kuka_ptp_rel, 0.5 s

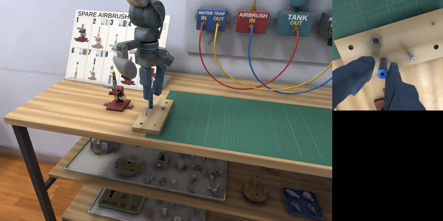R joints 6 70 76 0 34 -80, 666 -72 65, 0 0 -100, -96 28 0, 21. Torso joints 336. Camera 72 -469 417, 76 42 -50, 49 -87 1

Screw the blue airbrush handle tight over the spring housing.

PTP_REL {A1 -0.02, A2 0.88, A3 -0.25, A4 -0.12, A5 -1.03, A6 0.12}
GRIP(0.0)
